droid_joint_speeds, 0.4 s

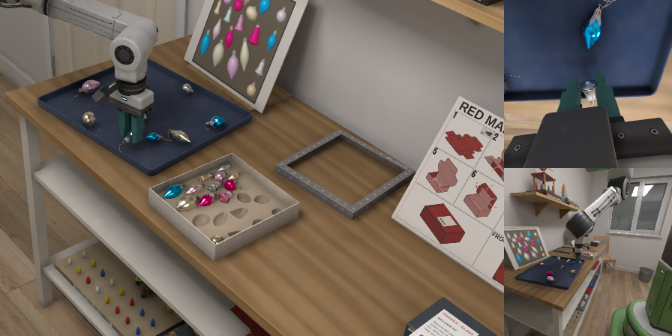R joints -73 58 124 118 -46 -80 -74, 583 -9 50, 0 0 -100, 27 -96 0, 24. Torso joints 549. Base. Camera -292 -1285 1087, 57 57 -59, 75 -66 9

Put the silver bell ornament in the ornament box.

[0.51, 0.14, -0.14, 0.18, -0.17, -0.11, 0.47, 0.77, 0.002, 0.000, 0.000, 0.000]
